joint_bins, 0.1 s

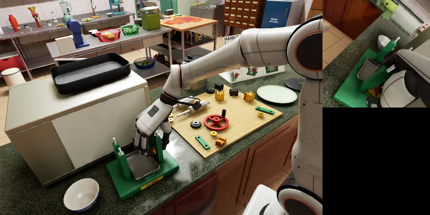R joints 10 7 115 24 72 -125, 527 58 73, 1 1 -100, 31 95 1, 40, tips 21 36 177, 30 97 178, 5 97 177, -18 97 173, -39 101 155. Torso joints 354. Base. Camera 124 412 626, 58 -59 -56, -75 -66 -9

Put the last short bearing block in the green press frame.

128 126 126 125 132 130 75 128 128 128 128 128 128 128 129 128 128 129 128 128 128 128 128 128 128 128
